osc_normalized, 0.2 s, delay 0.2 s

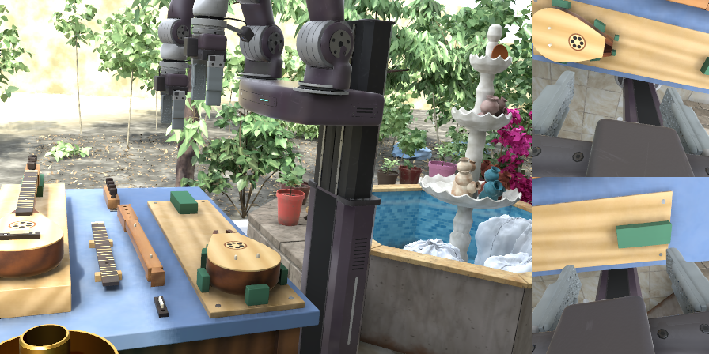R 346 -67 261, 0 0 -100, 5 -100 0, 94. L 349 233 355, 0 0 -100, 0 -100 0, 94. Base. Camera 663 1275 445, -39 -89 -22, -92 39 8

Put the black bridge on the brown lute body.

[0.079, 0.113, -0.108, -0.007, 0.009, 0.225, -0.15, 0.100, 0.160, -0.212, 0.000, 0.000, 0.000, -0.70, 0.000, 0.000, 0.000]
